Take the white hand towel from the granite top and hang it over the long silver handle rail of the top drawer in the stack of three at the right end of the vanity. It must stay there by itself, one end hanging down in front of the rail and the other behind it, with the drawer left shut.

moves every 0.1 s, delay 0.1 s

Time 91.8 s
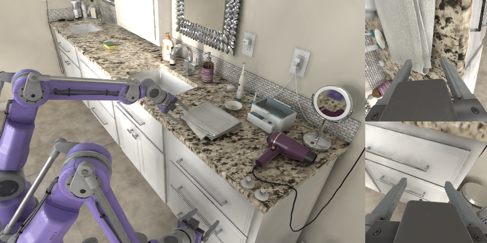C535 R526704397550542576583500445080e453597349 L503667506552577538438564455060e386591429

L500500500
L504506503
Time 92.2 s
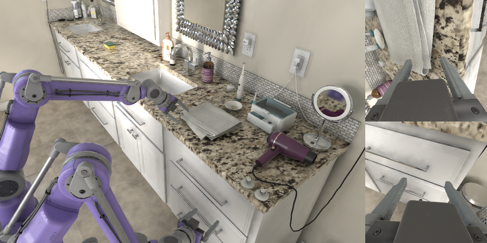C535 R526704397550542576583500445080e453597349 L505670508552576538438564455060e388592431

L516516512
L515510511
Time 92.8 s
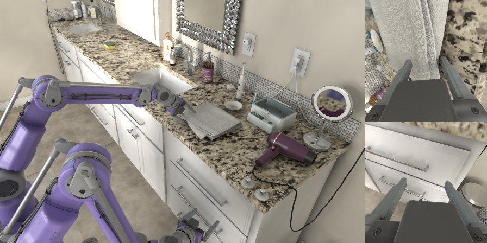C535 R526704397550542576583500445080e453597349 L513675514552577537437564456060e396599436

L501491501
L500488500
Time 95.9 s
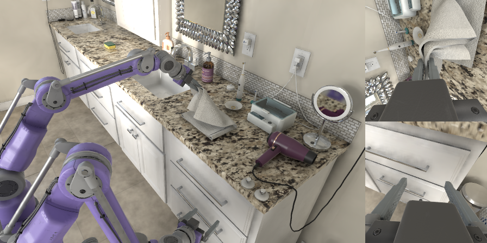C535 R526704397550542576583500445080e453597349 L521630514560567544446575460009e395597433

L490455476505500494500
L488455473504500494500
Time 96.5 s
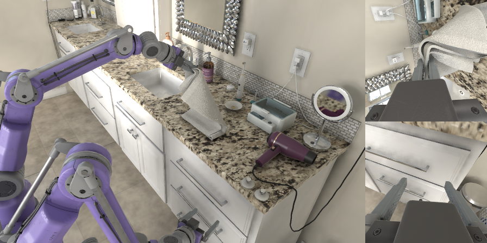C535 R526704397550542576583500445080e453597349 L515603499567556549455583467009e383588424

L490474463502500497500
L491481459501500498500
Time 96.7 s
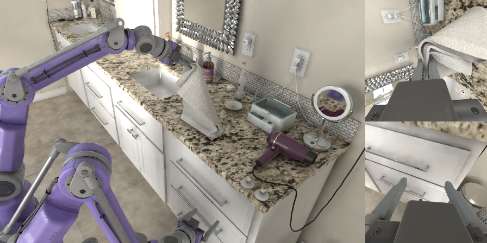C535 R526704397550542576583500445080e453597349 L512595492568553550457585468009e379586421

L492489455
L493495451
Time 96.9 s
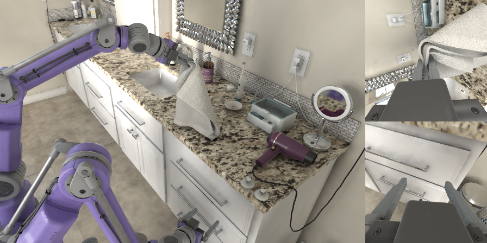C535 R526704397550542576583500445080e453597349 L510590480568552551458585469009e373583417

L493500449
L494502448499500501500
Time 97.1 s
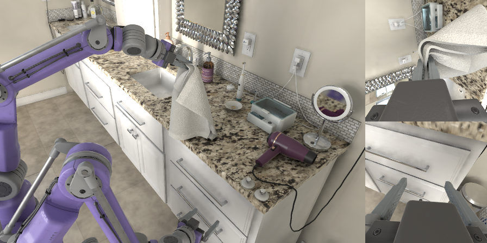C535 R526704397550542576583500445080e453597349 L508590469568552551458585469009e368582415

L495504449
L497506450499501501500
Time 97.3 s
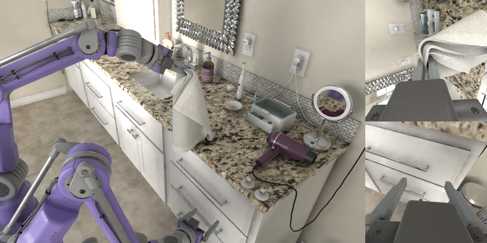C535 R526704397550542576583500445080e453597349 L507590461568553551458585468009e367582415

L501512453499501501500
L505518457499500501500
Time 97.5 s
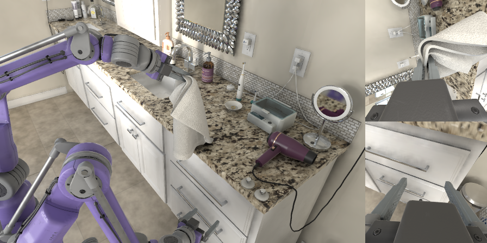C535 R526704397550542576583500445080e453597349 L506592447568554550456584468009e365581414

L511525462499500501500
L515531468499500501500
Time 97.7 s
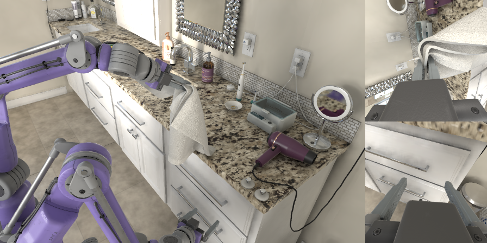C535 R526704397550542576583500445080e453597349 L508597438567555550456584467009e366581414

L519535475499500501500
L521536483499501501500
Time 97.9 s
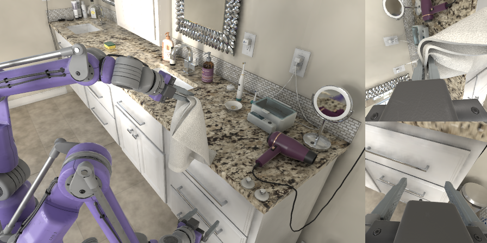C535 R526704397550542576583500445080e453597349 L511602433567556550455583467009e367582414

L522535495499500501500
L522533505499500501500
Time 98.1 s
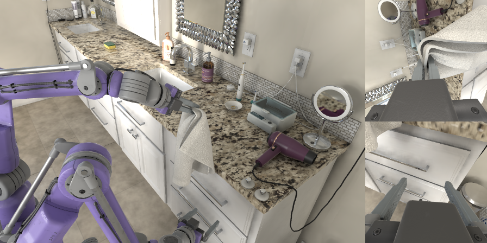C535 R526704397550542576583500445080e453597349 L516612428566557549454582467009e374583412

L522530516
L522528524
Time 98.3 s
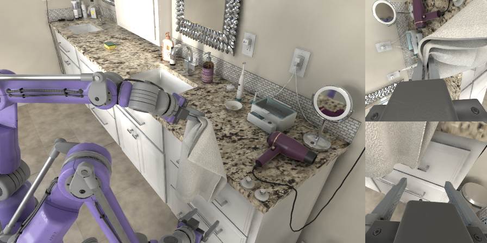C535 R526704397550542576583500445080e453597349 L520618429566557549454582466009e376584412

L522527528
L522526529
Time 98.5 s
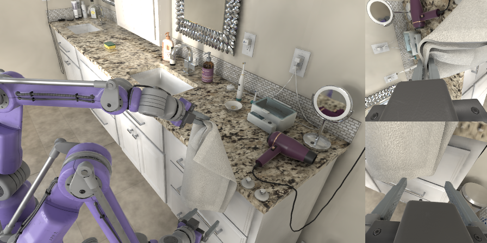C535 R526704397550542576583500445080e453597349 L526626436566558549454582466009e383586413

L521525530
R499500503 L519523530
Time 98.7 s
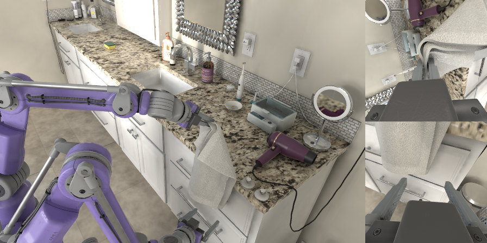C535 R526704397550542576583500445080e453597349 L531631443566558549454582466009e387588414

R492502518500501500500 L517520530
R485504534500502500500 L515517531
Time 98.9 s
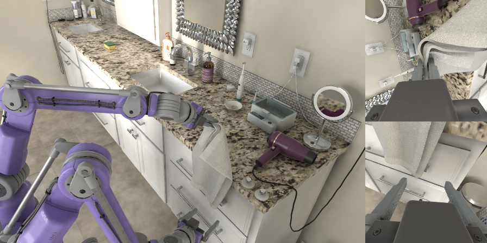C535 R526704398550542576583500445080e453597350 L535636449566558549454582466009e392590415

R482505541500503500500 L513515532
R482505542 L511513531
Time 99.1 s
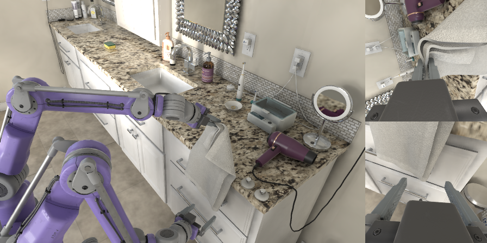C535 R523705404551542575583500444080e452597352 L538639454566558549453582466009e393592416

R482505542500502500500 L510511531
R482505542500502500500 L510511532
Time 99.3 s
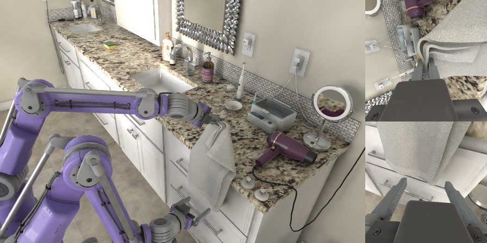C535 R519706413552542574582500442080e451597357 L540642461566558548454582466009e397594418

R482505542500502500500 L510511532
R482505541500502500500 L510511532
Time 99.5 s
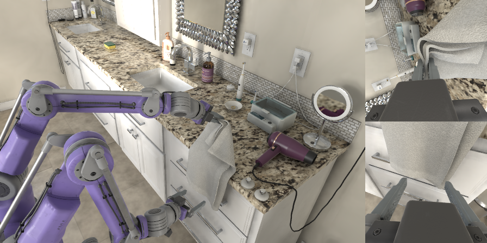C535 R514707425554542573580500440080e449599364 L543645470566558549453582466009e401598421

R481505541500502500500 L510510532
R483505539500502500500 L509510530
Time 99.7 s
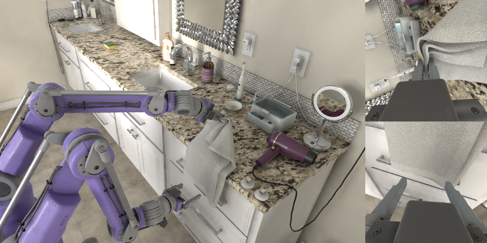C535 R511708432555542572579500439080e448599367 L545647475566558548453582466009e403599422

R490503524 L506506518
R496501508 L502502506
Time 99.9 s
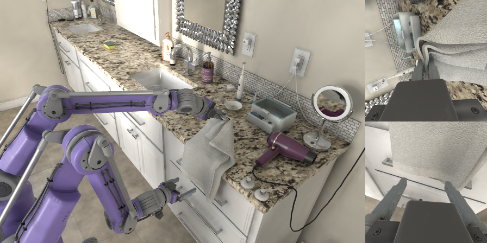C535 R507709441556542571579500438080e446600371 L547650482566558548453582466009e406602425

L500499499501500499500
R500500499
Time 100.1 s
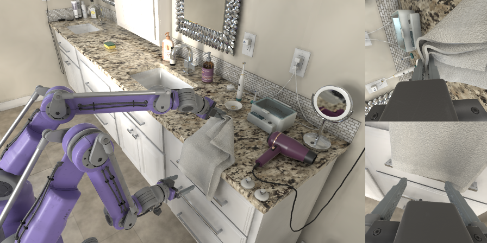C535 R506710443556542571578500438080e446601372 L547650484566558549454582466009e406603425

L500500500
hold
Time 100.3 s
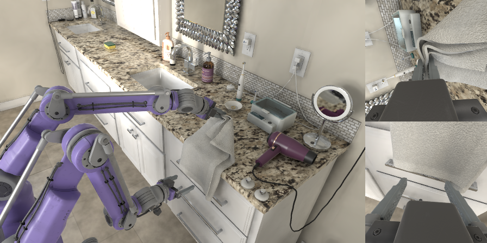C535 R506710443556542571578500438080e446601372 L547650483566557549454582466009e406603425

hold
hold
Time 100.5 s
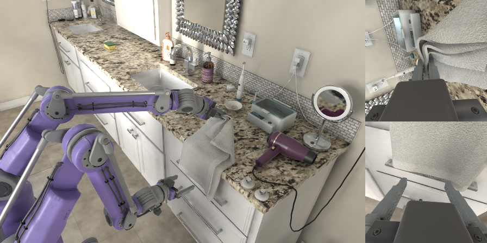C535 R507710443556542571578500438080e446601372 L547650484566557549454582466009e406603425

hold
hold
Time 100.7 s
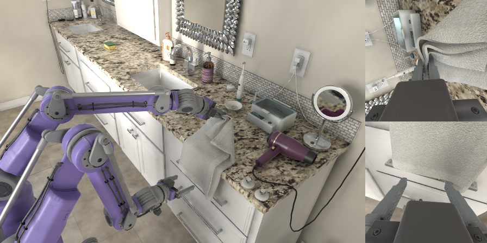C535 R506710443556542571578500438080e446601372 L547650483566557549454582466009e406603425

hold
hold
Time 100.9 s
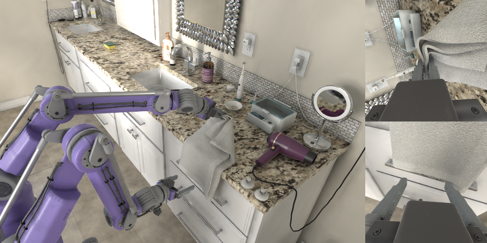C535 R507710443556542571578500438080e446601372 L547650484566557549454582466009e406603425

hold
hold
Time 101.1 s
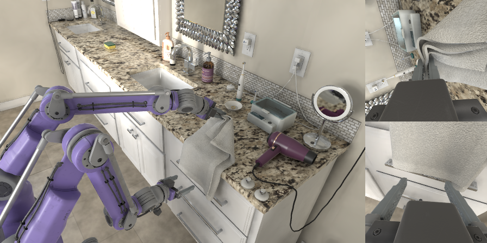C535 R507710443556542571578500438080e446601372 L547650483566557549454582466009e406603425

hold
hold
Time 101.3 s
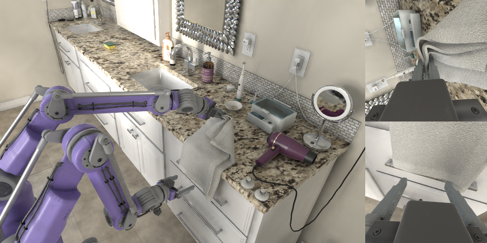C535 R507710443556542571578500438080e446601372 L547650483566557549454582466009e406603425

hold
hold
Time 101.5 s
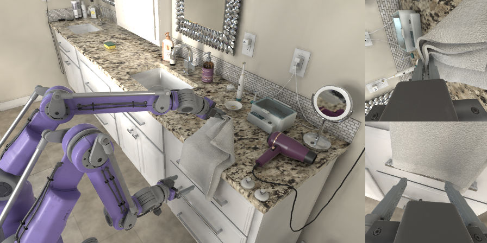C535 R507710443556542571578500438080e446601372 L547650483566557549454582466009e406603425

hold
hold
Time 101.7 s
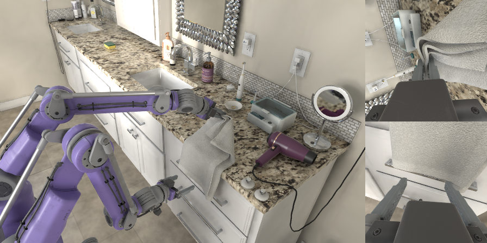C535 R507710443556542571578500438080e446601372 L547650483566557549454582466009e406603425

hold
hold
R507500505500505500500 L501498501
